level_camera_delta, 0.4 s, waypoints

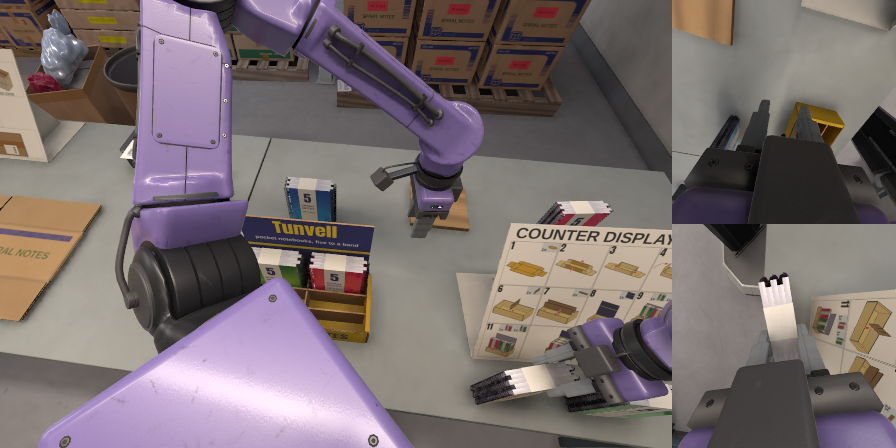R 334 534 87, -34 94 -5, -14 0 99, 34. L 154 487 345, -1 100 0, -3 0 -100, 37. Base. Head 52 55. Camera 682, 0 82 57, 100 0 0

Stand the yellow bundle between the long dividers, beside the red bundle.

R490473503501501500490 L500500500 B500500500
